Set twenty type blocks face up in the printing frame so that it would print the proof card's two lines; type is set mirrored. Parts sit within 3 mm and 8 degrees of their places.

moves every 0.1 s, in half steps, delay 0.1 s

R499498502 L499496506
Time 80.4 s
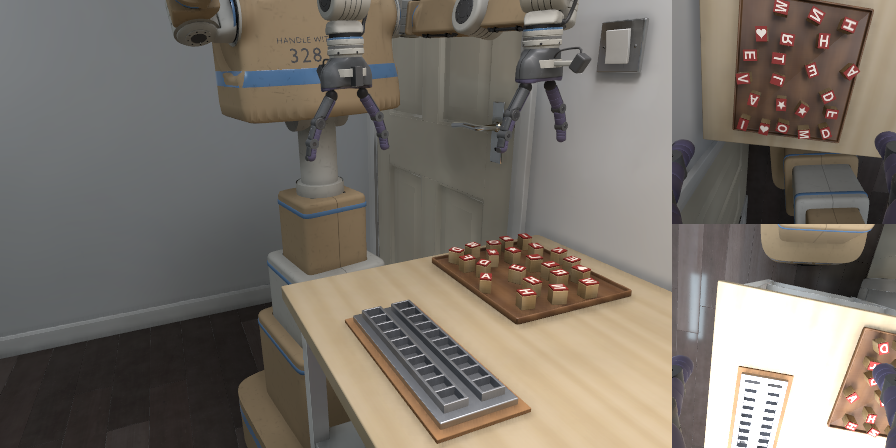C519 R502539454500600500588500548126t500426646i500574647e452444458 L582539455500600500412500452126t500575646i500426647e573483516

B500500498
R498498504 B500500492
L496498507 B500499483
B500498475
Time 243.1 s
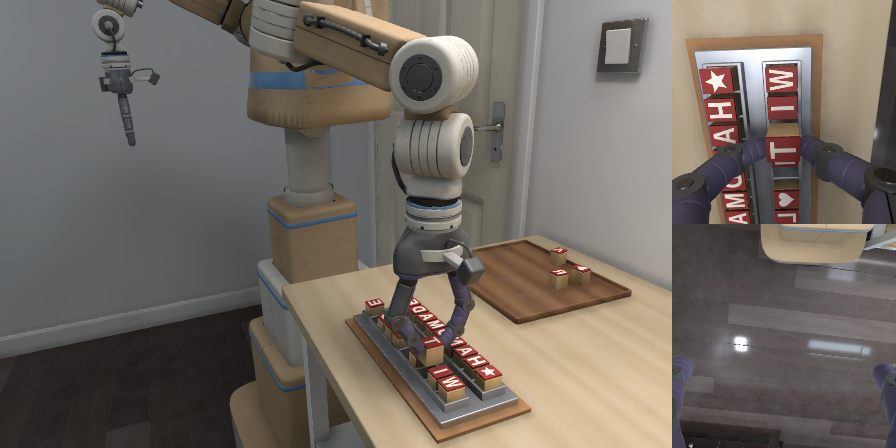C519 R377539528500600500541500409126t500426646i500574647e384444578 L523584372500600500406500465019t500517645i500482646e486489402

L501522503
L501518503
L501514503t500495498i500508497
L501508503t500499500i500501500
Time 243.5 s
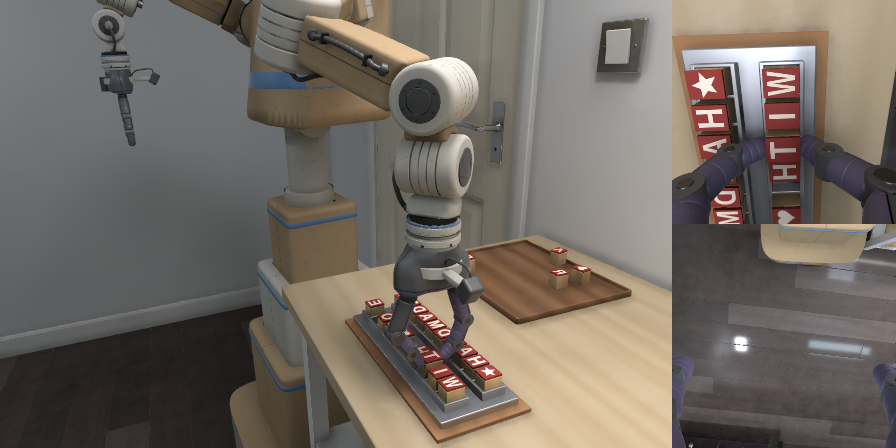C519 R377539528500600500541500409126t500426646i500574647e384444578 L523589372500600500406500465019t500517645i500482646e488492402

Lt500502500i500498500
hold
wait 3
L501498503
L501496503t500503500i500497500
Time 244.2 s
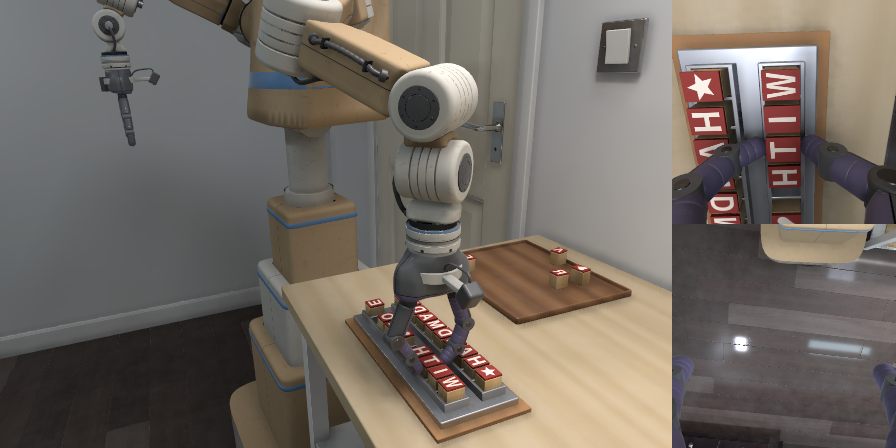C519 R377539528500600500541500409126t500426646i500574647e384444578 L523590372500600500406500465024t500520645i500480646e488493403

L501486503
L501474503
L500464504t500502500i500498500
L504460506500498500500t500501500i500501500
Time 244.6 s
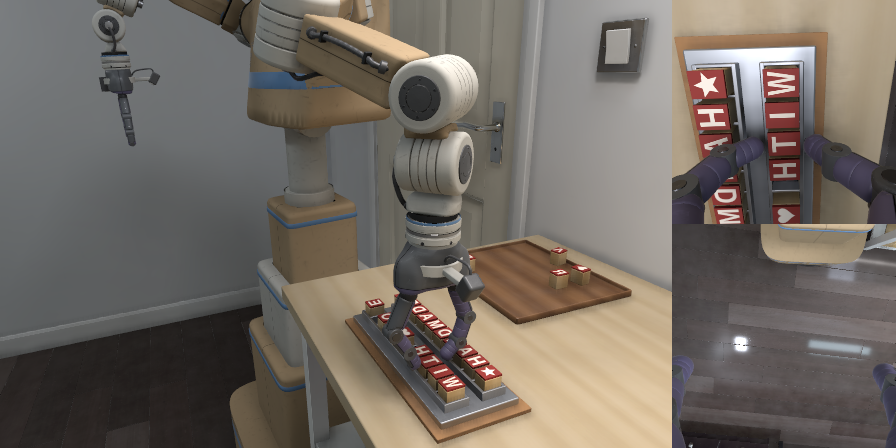C519 R377539528500600500541500409126t500426646i500574647e384444578 L523587372500600500406500465029t500523645i500477646e487492402

L514466516500492500500t500500501i500500501
L534478531498480499500
L560486550498464499500
L580492568496452498500e539488490
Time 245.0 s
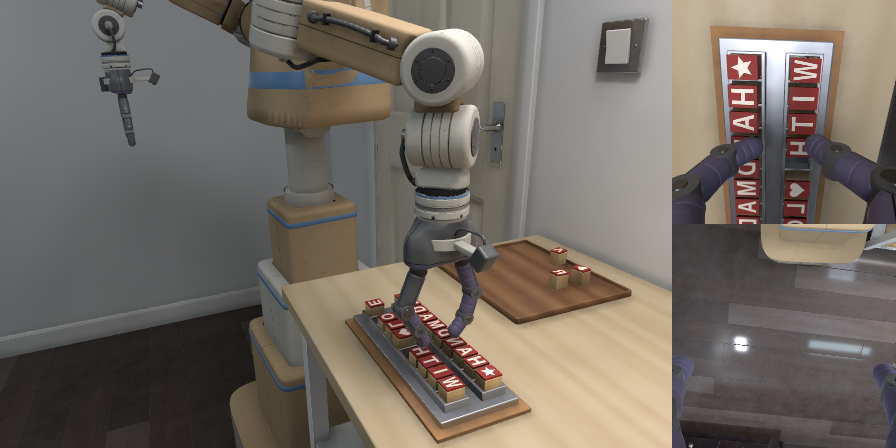C519 R377539528500600500541500409126t500426646i500574647e384444578 L527582376501600499410500456030t500523646i500477647e486489402

L591496578496444498500e550482490
L596496585497440496500
L596496585499440497500
L600496587499438497500
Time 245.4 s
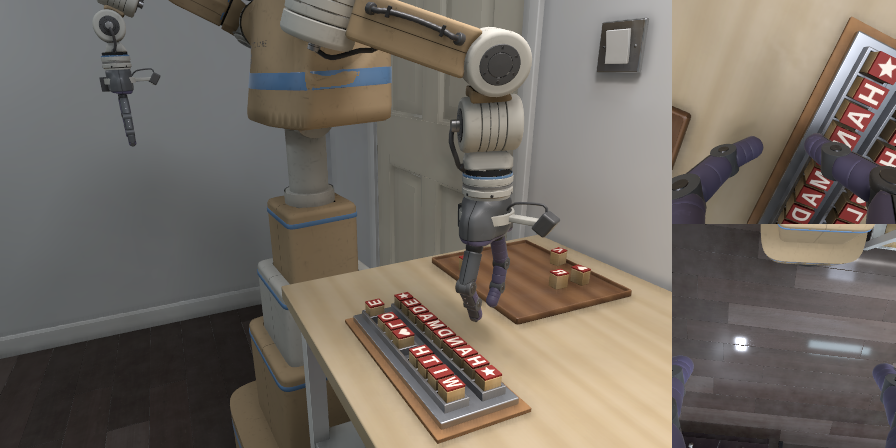C519 R377539528500600500541500409126t500426646i500574647e384445578 L546581392503600497435500424030t500523646i500477647e496487400

L601498587497438496500
L600498587498440495500
L596496585500442496500
L597496583500440496500
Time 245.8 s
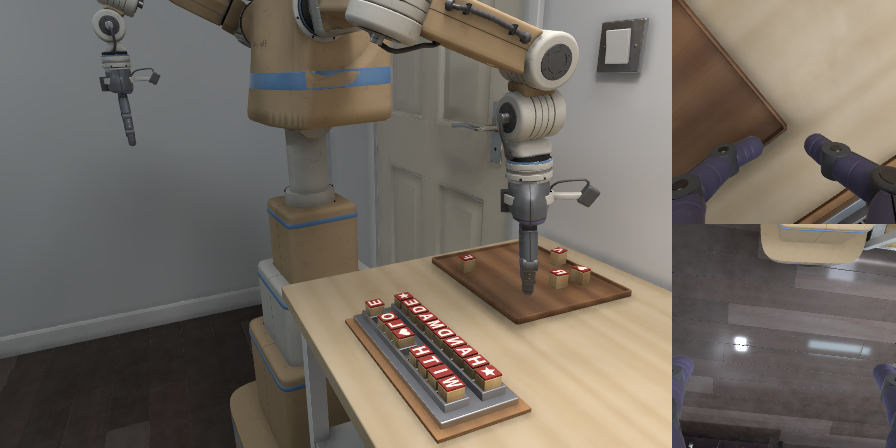C519 R377539528500600500541500409126t500426646i500574647e384445578 L567581410506600498474499403030t500523646i500477647e516486401

L601500585500438496500
L596508580502440496500
L594516579503442495500
L587520576503446495500
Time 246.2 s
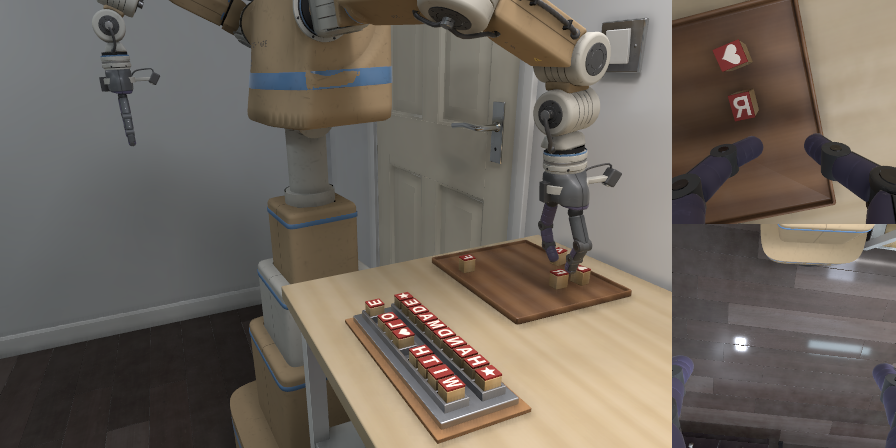C519 R377539528500600500541500409126t500426646i500574647e384445578 L588583427509600502519500402030t500523646i500477647e538483409

L567518559502458496500
L544512541502472496500
L521504520
hold
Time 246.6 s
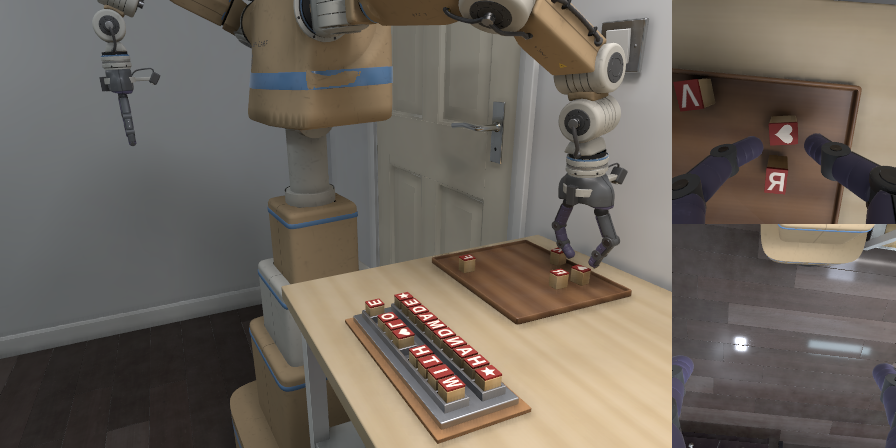C519 R377539528500600500541500409126t500426646i500574647e384445578 L601587438510599506545500411030t500523646i500477647e553482420

L501498503498500499500
hold
L501498503500500500500
hold
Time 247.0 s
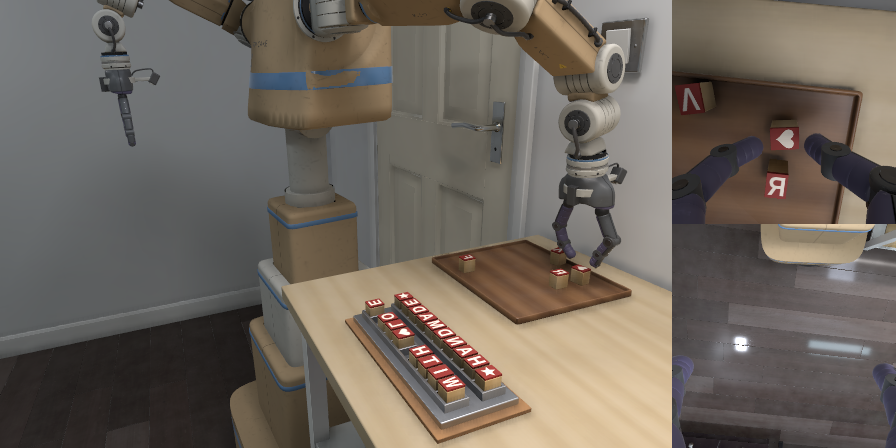C519 R377539528500600500542500409126t500426646i500574647e384445578 L601587438511599505545500411030t500523646i500477647e554482420

hold
L500510500
L500522500
L499526502
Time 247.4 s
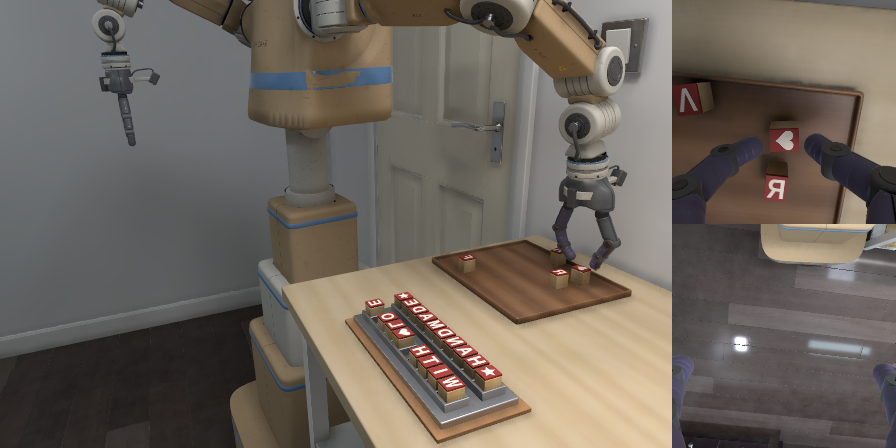C519 R377539528500600500541500409126t500426646i500574647e384445578 L601589438511599506545500411030t500523646i500477647e554483421

L499522502t500494500i500506500
L499514502t500495499i500507498
L502506501t500496500i500505500
Lt500495499i500507498
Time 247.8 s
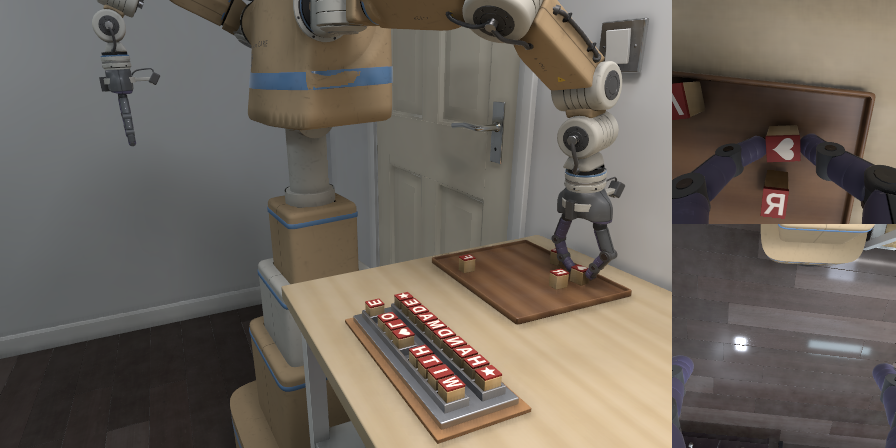C519 R377539528500600500541500409126t500426646i500574647e384445578 L601593438511599506545500411022t500519646i500481647e555485422

Lt500492497i500511496
Lt500491496i500513495
Lt500493497i500511496
L499494502t500494498i500510497
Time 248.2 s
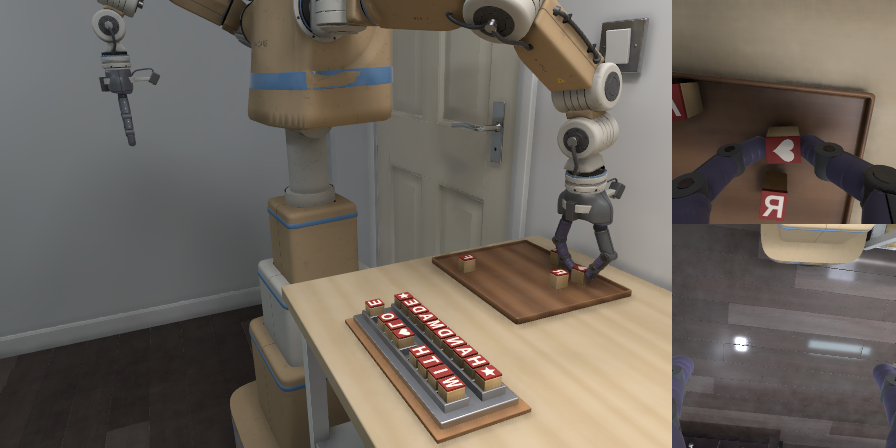C519 R377539528500600500541500409126t500426646i500574647e384445578 L601593438511599506545500411019t500518646i500482646e555485422

L499480502t500493498i500511496
L501462503
L501450503
L497446501500498500500
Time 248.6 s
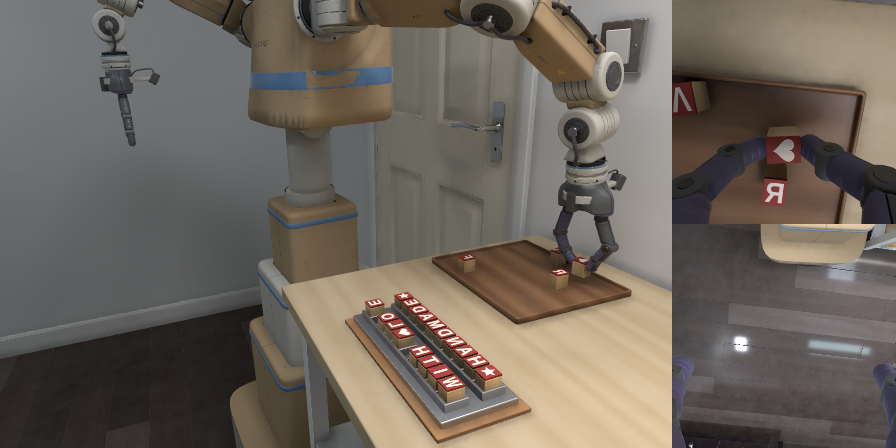C519 R377539528500600500541500409126t500426646i500574647e384445578 L601588437511599505545500411020t500518646i500482646e554484421

L486456493499492502500
L467468481499482502500
L443480462500470500500
L420488446500458500500
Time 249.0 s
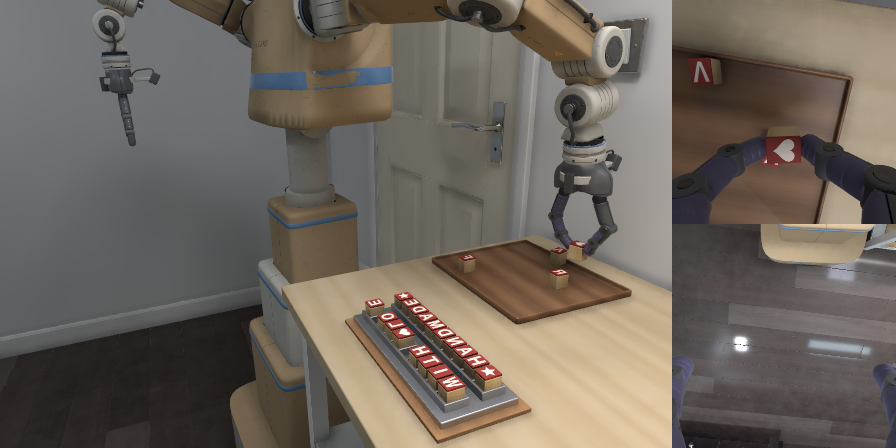C519 R377539528500600500541500409126t500426646i500574647e384445578 L596580434510599506553500415020t500518646i500482646e548481415

L404494438499452502500e405508445
L398496435499448502500i500510497
L398496432500446500500
L398498435500446500500
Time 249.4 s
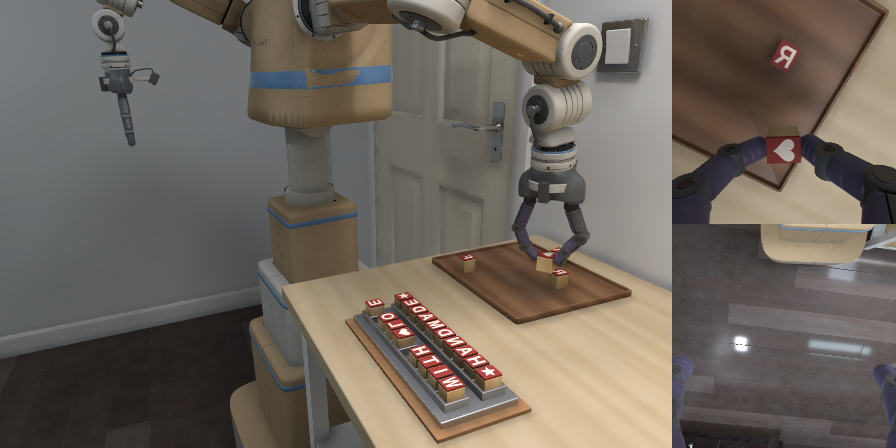C519 R377539528500600500541500409126t500426646i500574647e384444578 L576579421508599509579499438020t500518646i500482646e528483404

L399498433499448502500t500494498
L399498433499448502500i500510497
L401498434499448502500i500509497
L400498436499446502500
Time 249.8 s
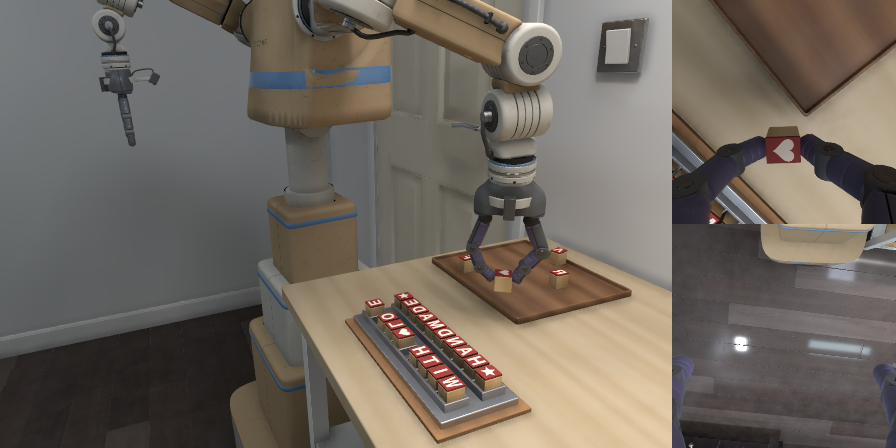C519 R377539528500600500541500409126t500426646i500574647e384444578 L554580406504599511596499472020t500518646i500482647e508481400

L400500436500446500500
L399502433500448500500
L405506436499450502500
L413508442499452502500
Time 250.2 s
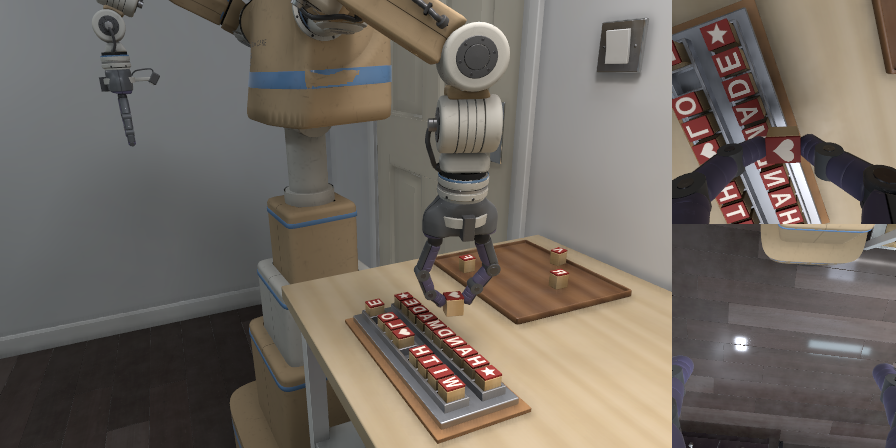C519 R377539528500600500541500409126t500426646i500574647e384444578 L532580392499599512600499510020t500518646i500482647e495476400

L429508455500462500500
L452504471500474500500
L478500486
L493498496497496501500
